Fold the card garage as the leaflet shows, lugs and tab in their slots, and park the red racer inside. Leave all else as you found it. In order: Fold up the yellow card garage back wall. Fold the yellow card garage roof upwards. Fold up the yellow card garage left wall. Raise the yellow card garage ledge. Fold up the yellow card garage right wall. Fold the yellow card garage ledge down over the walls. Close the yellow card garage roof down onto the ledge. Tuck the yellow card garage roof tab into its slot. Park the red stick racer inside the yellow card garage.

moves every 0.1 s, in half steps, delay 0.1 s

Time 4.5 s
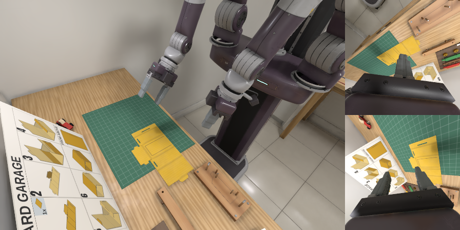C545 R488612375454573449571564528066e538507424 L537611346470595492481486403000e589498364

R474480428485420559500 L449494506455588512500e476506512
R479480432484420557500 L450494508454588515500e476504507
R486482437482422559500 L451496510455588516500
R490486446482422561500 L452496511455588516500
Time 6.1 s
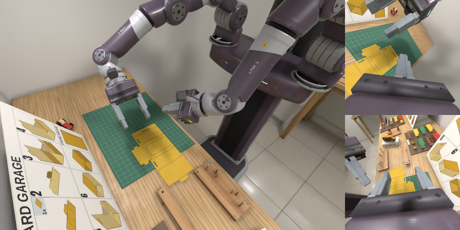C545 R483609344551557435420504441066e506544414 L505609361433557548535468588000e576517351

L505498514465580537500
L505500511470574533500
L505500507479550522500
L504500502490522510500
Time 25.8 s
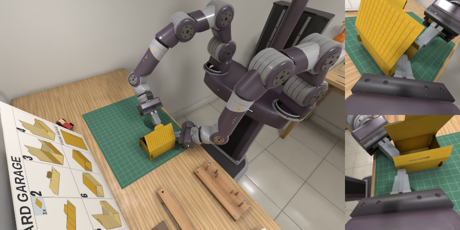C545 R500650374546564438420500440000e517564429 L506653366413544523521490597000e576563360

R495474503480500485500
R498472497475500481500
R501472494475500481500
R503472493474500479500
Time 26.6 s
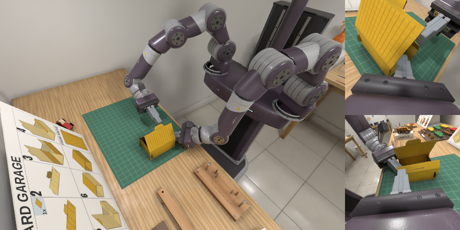C545 R501640373558526423420500440000e510574432 L506653366413545523521490597000e576563360

R512486482475502481500
R512494479484500487500
R514504481
R511510485
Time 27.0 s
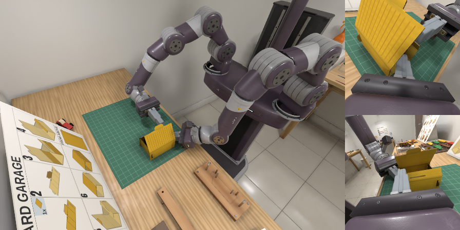C545 R503638369560511420420500440000e509579430 L506653366413545523521490597000e576563360

R508514490 L508518504
R504518492 L527502511
R504520495 L547482519502500492500
L551460518507494485500
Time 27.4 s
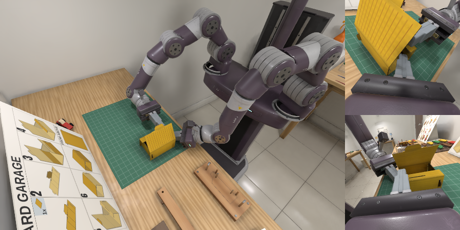C545 R504641367560510420420500440000e509582429 L510652367415547523520489597000e578559361

L537440508514486481500
L522432500518484477500
L511430495518484477500
L499428491518482477500
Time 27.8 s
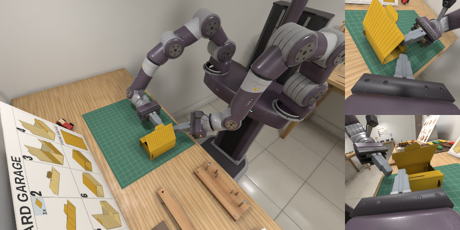C545 R504641367559510420420500440000e508582429 L516639368420557519507477597000e587543366

L489428488520482476500
L476432483520482476500
L466438475518482477500
L456452468517482479500
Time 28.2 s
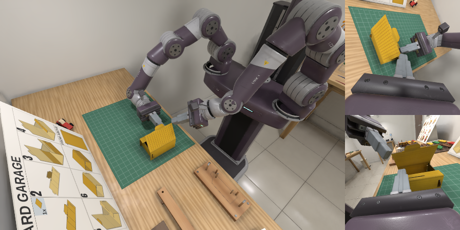C545 R504641367559510420420500440000e509582429 L511626364428567518489464592000e591531367

L448466460517484479500
L444486458517484479500
L448502460515484480500
L467506474509488489500
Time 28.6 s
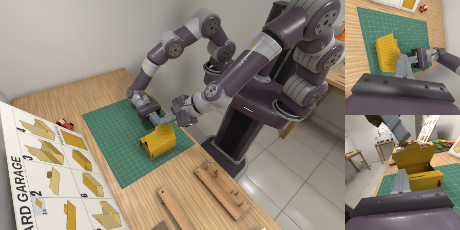C545 R504641367559510420420500440000e509582429 L502622357436575518474457586000e586529364

L486500487504494495500
hold
hold
hold
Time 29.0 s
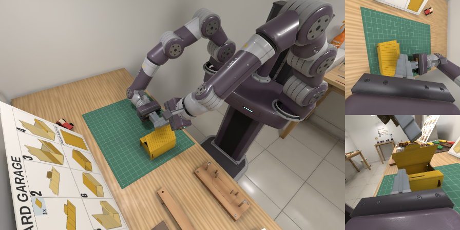C545 R504641367559510420420500440000e509582429 L498623354439577518469456584000e582532362

hold
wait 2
L504498499
hold
hold
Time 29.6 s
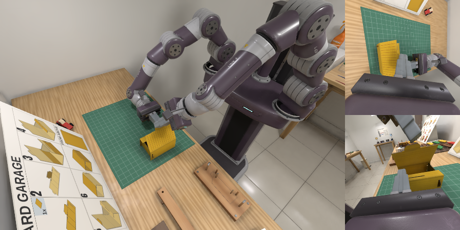C545 R504641367559509420420500440000e509582429 L499623354439577518469456584000e582532362

hold
L489520522
L476542543
L476548543
L483542531
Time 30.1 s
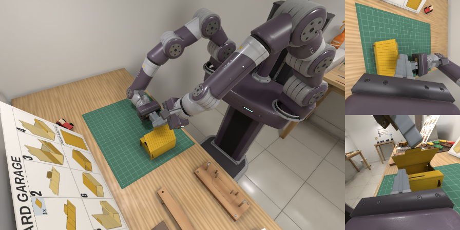C545 R504641367559510420420500440000e509582429 L495628360439577518469456584000e577536365

L491538518
L496530508
L501524504
L501518504
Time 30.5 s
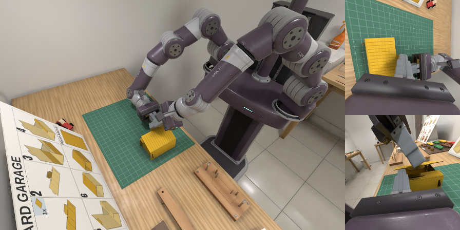C545 R504641367559510420420500440000e509582429 L493635363438577518469455584000e573540365

L501512502
L503498501
L504462502
L506426501
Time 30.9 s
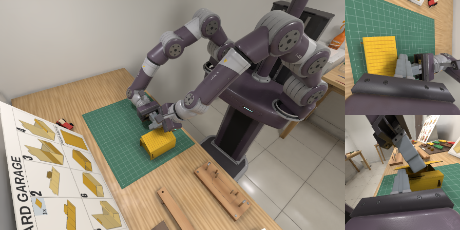C545 R504641367559509420420500440000e509582429 L493636364439577518469455584000e574539366

L520422486
L536442471500498500540
L543476460500498500540
R504506502 L544502458500500500540
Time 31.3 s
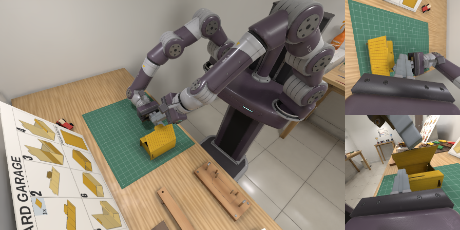C545 R504641367559509420420500440000e509582429 L498623360438577517468456584018e582531365

R505494504 L544516458500500500517
R505482507505500504500 L541522462
R493478515514500513500 L532548473
R484486523525500519500 L520572484
